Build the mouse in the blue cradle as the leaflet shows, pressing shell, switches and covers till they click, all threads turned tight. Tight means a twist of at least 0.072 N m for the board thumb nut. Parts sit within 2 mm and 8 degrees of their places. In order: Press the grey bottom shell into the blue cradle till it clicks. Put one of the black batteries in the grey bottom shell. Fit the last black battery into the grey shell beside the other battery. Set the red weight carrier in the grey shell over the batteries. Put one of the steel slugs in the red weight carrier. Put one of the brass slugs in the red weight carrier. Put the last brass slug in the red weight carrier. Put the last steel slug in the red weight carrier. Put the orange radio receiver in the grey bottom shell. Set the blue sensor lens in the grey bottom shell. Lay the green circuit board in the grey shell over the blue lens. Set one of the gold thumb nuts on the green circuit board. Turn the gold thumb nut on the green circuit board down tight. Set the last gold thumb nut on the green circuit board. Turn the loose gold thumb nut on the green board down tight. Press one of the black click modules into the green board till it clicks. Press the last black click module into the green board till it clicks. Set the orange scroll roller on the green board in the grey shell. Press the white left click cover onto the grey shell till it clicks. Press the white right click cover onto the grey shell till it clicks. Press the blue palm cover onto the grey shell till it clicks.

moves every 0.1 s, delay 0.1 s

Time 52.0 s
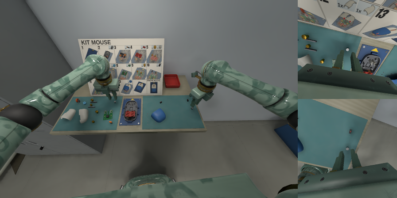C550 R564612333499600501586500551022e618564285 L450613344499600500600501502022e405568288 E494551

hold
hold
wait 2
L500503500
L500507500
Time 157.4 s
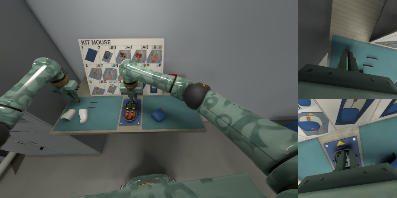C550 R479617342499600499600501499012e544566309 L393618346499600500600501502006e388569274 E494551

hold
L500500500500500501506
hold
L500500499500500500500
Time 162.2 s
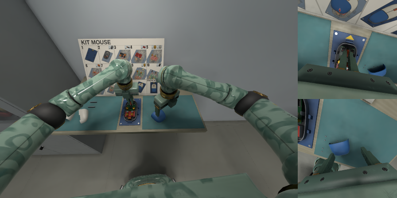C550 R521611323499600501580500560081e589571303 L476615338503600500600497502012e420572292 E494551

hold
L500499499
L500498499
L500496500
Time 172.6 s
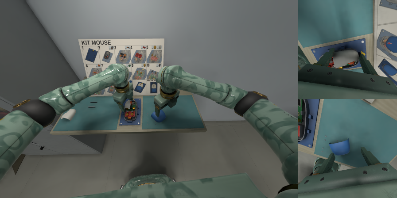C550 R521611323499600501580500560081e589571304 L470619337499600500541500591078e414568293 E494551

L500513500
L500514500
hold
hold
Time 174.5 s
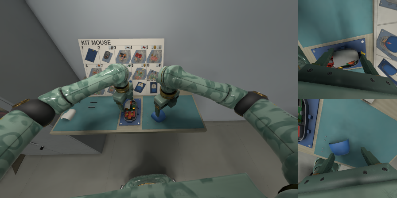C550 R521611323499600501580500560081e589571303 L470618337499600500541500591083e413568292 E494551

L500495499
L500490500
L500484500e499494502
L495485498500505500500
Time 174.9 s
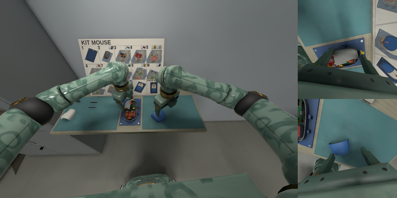C550 R521611323499600501580500560081e589571303 L470614337499600501541500591083e413565293 E494551

L485491497500514500500
L471497495500526500500
L457500492500539500500
L447500490500548500505e465511473
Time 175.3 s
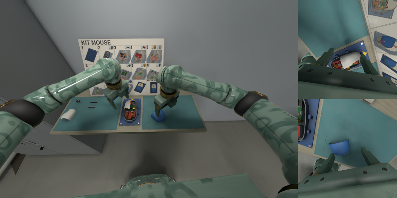C550 R521611323499600501580500560081e589571303 L458612335500600501572500569083e403566288 E494551

L443501489500552500500e466512470
L443501489499553500500e469510469
L443501490499552501500e472508469
L442501489500553501500e475506468
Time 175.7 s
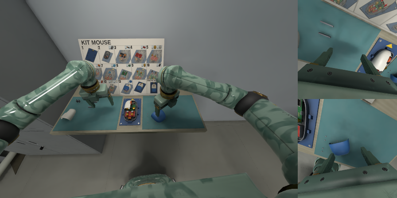C550 R521611323499600501580500560081e589571303 L433612330500600500600500496088e389571274 E494551

L444501489500552500500e478505469
L443500489500553500500e481505471
L443501490500552500500e485505473
L448502491500547501500e489505477
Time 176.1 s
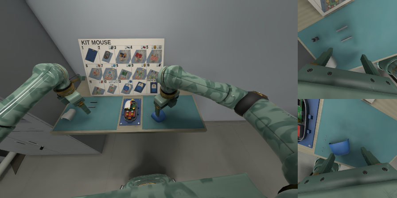C550 R521611323499600501580500560081e589571303 L407612326501600499567499426088e381573261 E494551

L460503492500538501500
L474503495500526501500
L487501497500513501500
L496500499
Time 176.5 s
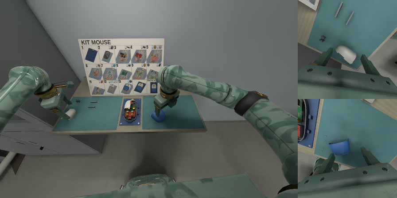C550 R521611323499600501580500560081e589571303 L395613323500600499532499405088e378574256 E494551

hold
L501500500500500500500
hold
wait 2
L500503500
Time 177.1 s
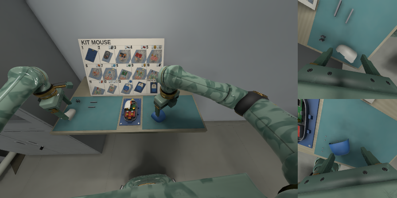C550 R521611323499600501580500560081e589571303 L395613324500600499531499405088e378574256 E494551

L500507500
L500512500501499500500
L500515501
L500515500
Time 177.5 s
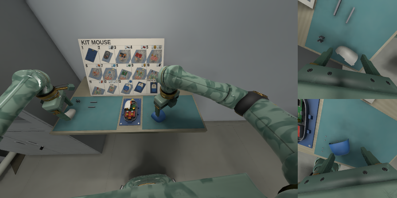C550 R521611323499600501580500560081e589571303 L395618324500600500532500405088e380577255 E494551

L501512500
L501507499
L500503499
hold
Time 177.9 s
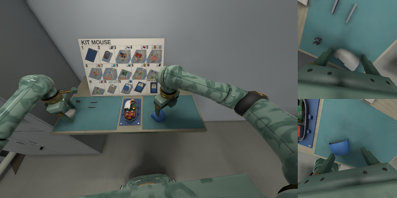C550 R521611323499600501580500560081e589571303 L395622324500600500532500405088e381579254 E494551

hold
L500499500500500501487
hold
hold
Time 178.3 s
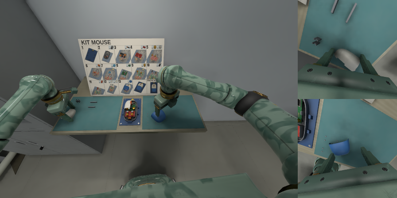C550 R521611323499600501580500560081e589571303 L395622324499600500532500405077e381579254 E494551

L500499500500500500496
hold
hold
L500500499500500500496
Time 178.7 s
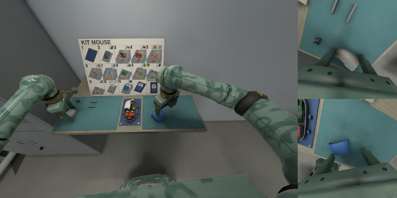C550 R521611323499600501580500560081e589571303 L395622324499600500532500405075e381579254 E494551

L500500499500500500490
hold
L500499500500500500503
hold
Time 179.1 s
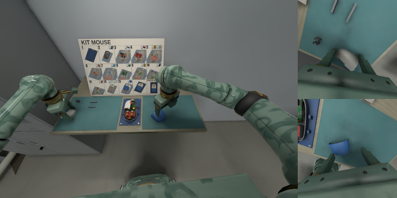C550 R521611323499600501580500560081e589571303 L395622324499600500532500405074e381579254 E494551

hold
hold
L500499501
hold
hold
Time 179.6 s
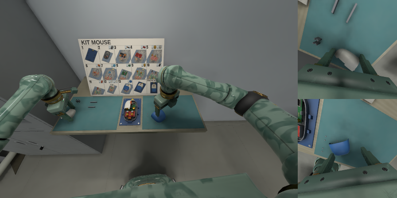C550 R521611323499600501580500560081e589571303 L395622324499600500532500405076e381579255 E494551

L501501500
hold
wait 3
L500496500
L502490500
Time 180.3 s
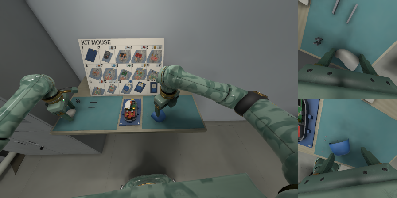C550 R521611323499600501580500560081e589571303 L395622324499600500532500405075e381579255 E494551

L511480501
L523473503
L527478504500499500500
L516490502
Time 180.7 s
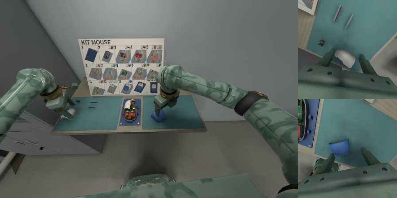C550 R521611323499600501580500560081e589571303 L401613325499600500532501405074e380574259 E494551

hold
hold
L500499499500500500500
hold
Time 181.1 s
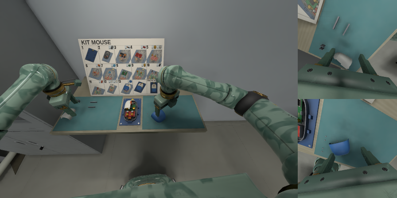C550 R521611323499600501580500560081e589571303 L404612326499600500533500406074e380574260 E494551

hold
L500500500
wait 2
L493500499
L484502498
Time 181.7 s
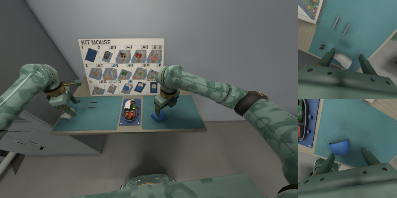C550 R521611323499600501580500560081e589571303 L404612326498600500533500406074e380573260 E494551

L478503497
L477503497500500500514
L485501498
L495500499
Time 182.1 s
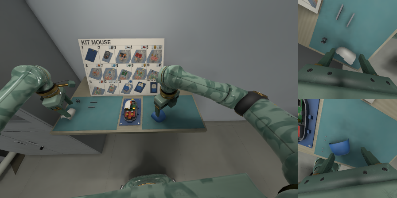C550 R521611323499600501580500560081e589571303 L394613325499600500533500406088e378573256 E494551

hold
hold
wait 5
L501503500
L501507500501499499500
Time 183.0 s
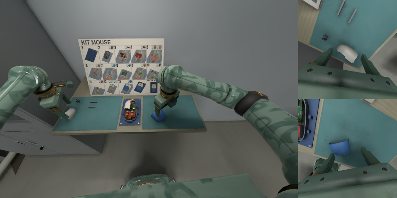C550 R521611323499600501580500560081e589571303 L394613325499600500533500406088e378573256 E494551

L500512499
L501515499
L501515500
L500512500e506510499
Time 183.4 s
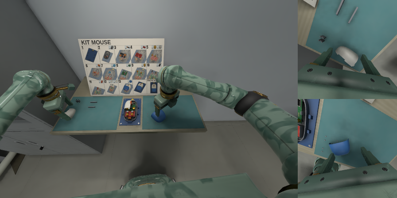C550 R521611323499600501580500560081e589571303 L394618325500600500534500406088e379576255 E494551

L500508499
L500504499
hold
hold
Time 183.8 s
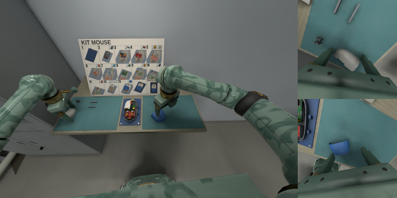C550 R521611323499600501580500560081e589571303 L394622325499600500534501406088e381579255 E494551

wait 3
L500499500500500500488
hold
hold
L500501498499500500497
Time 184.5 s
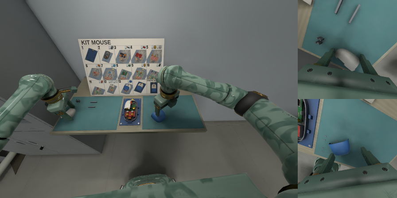C550 R521611323499600501580500560081e589571303 L394622325499600501534501406077e381579255 E494551

hold
L500501499
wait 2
L500501499500500500512
hold
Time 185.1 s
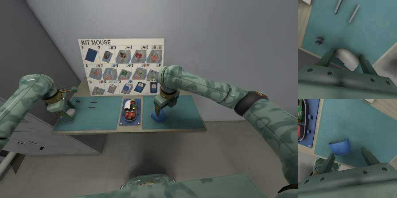C550 R521611323499600501580500560081e589571303 L394622325499600500534501406079e381579255 E494551

hold
hold
L501498500
L500496500
L500492500
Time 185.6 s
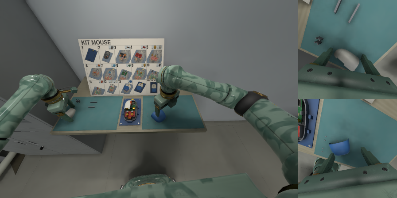C550 R521611323499600501580500560081e589571303 L394622325499600500534500406088e381579255 E494551

L500486499
L500483499
L500483500
L500487500
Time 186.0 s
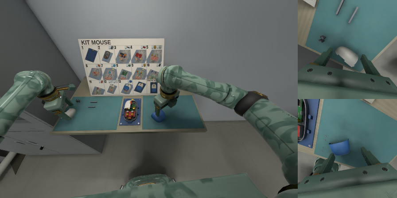C550 R521611323499600501580500560081e589571303 L394617325499600500534501406088e379576256 E494551

L500492500
L500496499
hold
hold
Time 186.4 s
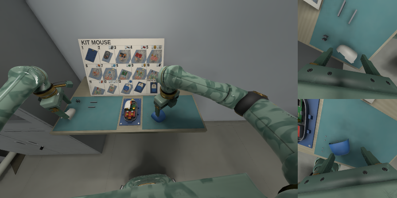C550 R521611323499600501580500560081e589571303 L394613325499600500534501406088e378573256 E494551

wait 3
L501503500
L501507500
L500512500
L500515500
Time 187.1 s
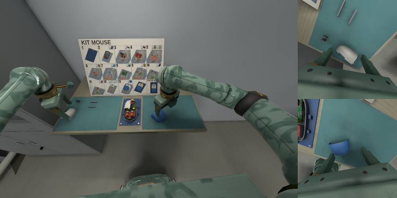C550 R521611323499600501580500560081e589571303 L394615325499600500534500406088e379575256 E494551

L500515499
L500513499
L500508499
L500504500
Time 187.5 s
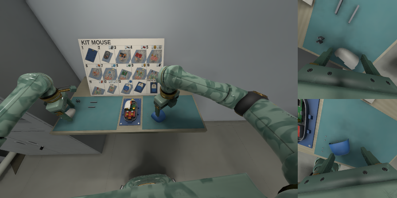C550 R521611323499600501580500560081e589571303 L394622325499600500534500406088e380578255 E494551

hold
hold
L500499499500500500488
hold
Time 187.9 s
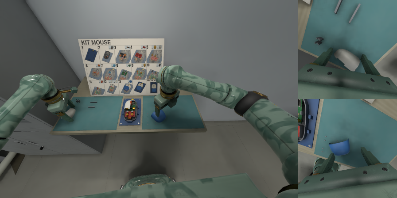C550 R521611323499600501580500560081e589571303 L394622325499600500534500406085e381578255 E494551

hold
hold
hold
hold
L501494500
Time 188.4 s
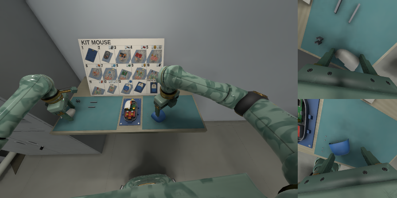C550 R521611323499600501580500560081e589571303 L394622325499600500534500406077e381578255 E494551

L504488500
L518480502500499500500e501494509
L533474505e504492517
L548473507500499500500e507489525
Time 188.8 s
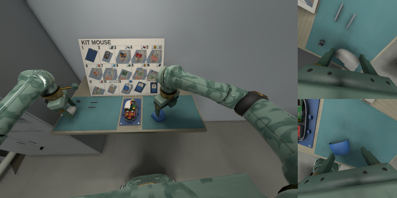C550 R521611323499600501580500560081e589571303 L402614326499600500535501406078e381576259 E494551

L559476508500498500500e513489531
L563485509500498500497e520493533
L564493509500498499500e525497534
L564498509500498499500e529500533
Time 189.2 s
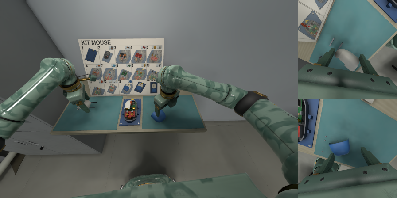C550 R521611323499600501580500560081e589571303 L428608330499600501537501407076e389572273 E494551

L563499509500498499500e534500532
L563498508500498499500e538500530
L563499508500498500500e542500529
L564500509500498500500e545500527
